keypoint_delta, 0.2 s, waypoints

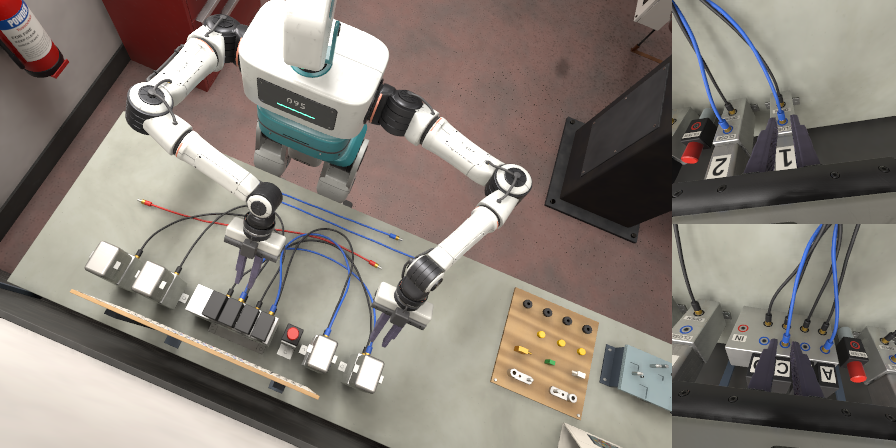R -98 1091 205, -19 84 -51, 93 -1 -36, 21. L 238 1090 67, -20 87 -45, 92 0 -40, 21. Base. Camera 1241, 11 94 31, 99 -12 0

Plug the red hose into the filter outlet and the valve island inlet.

R502486517500500501500500501 L511486514500500500499500500 B500500500
